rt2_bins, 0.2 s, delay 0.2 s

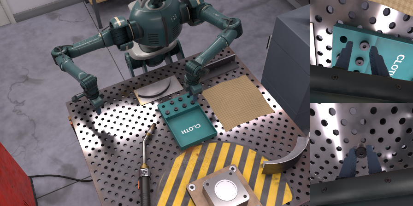R 343 -470 943, -1 -1 -100, -98 -21 1, 21. L 468 -4 926, 0 0 -100, 100 1 0, 34. Base. Camera 1464 -525 2322, -59 19 -79, 39 92 -8

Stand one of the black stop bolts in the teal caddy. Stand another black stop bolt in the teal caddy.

0 138 164 129 127 128 124 221 89 134 128 128 128 128 177 128 128 128
